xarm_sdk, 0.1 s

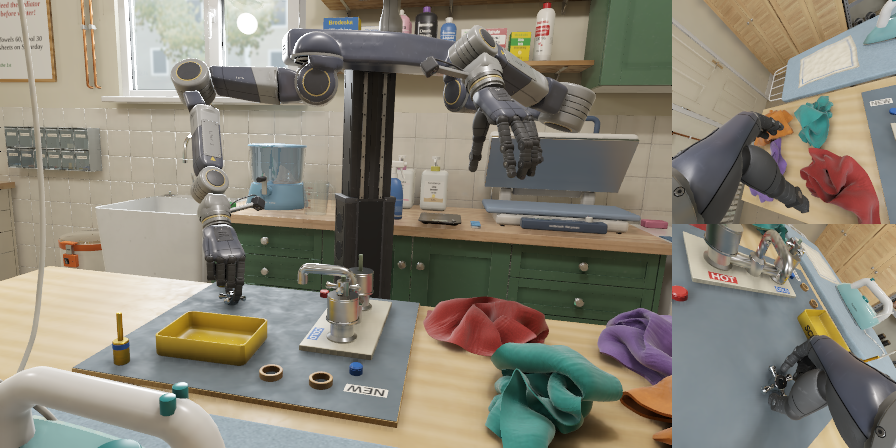R 294 -434 35, 0 0 -100, 98 21 0, 22, tips 15 21 125, 15 73 126, 6 44 74, -10 40 66, -21 39 59. L 546 -17 310, 0 0 -100, -100 0 0, 96, tips 15 12 123, 21 -106 124, 4 -106 125, -13 -107 122, -28 -104 102. Base. Camera 1223 -492 352, -94 28 -18, 28 96 3
right.set_servo_cartesian([293.7, -434.1, 34.8, -179.9, 0.0, 102.1])
right.set_gripper_position(197)
right.move_thumb(15.4, 21.0, 124.6)
right.move_index(15.4, 72.7, 125.8)
right.move_middle(6.5, 43.8, 74.3)
right.move_ring(-10.3, 40.3, 66.2)
right.move_little(-21.3, 39.5, 59.2)
left.set_servo_cartesian([545.8, -16.7, 309.6, 179.9, 0.1, -90.0])
left.set_gripper_position(850)
left.move_thumb(15.0, 12.0, 123.1)
left.move_index(21.1, -105.6, 124.2)
left.move_middle(4.0, -106.2, 125.3)
left.move_ring(-12.6, -106.9, 121.5)
left.move_little(-28.2, -104.4, 102.2)
base.move(0.0, 0.0, 0.0)

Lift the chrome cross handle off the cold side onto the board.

right.set_servo_cartesian([296.4, -432.5, 64.2, -179.8, 0.1, 106.6])
right.set_gripper_position(192)
right.move_thumb(15.6, 21.4, 124.6)
right.move_index(15.4, 71.9, 125.8)
right.move_middle(6.3, 43.4, 74.1)
right.move_little(-21.6, 39.5, 58.6)
left.set_servo_cartesian([546.1, -16.6, 309.5, 179.8, 0.1, -90.0])
